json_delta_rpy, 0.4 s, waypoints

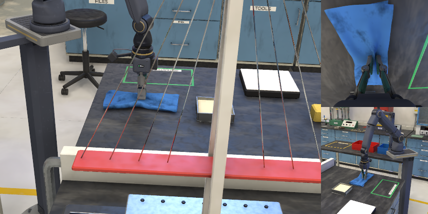R 464 107 844, 0 0 -100, -68 73 0, 8. Camera 1433 -734 1467, -64 61 -46, 68 74 3

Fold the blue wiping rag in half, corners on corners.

{"arm": {"position": {"x": -39.4, "y": 61.8, "z": 0.3}, "rotation": {"roll": 0.2, "pitch": 0.1, "yaw": 0.0}, "grip": 0.04}}
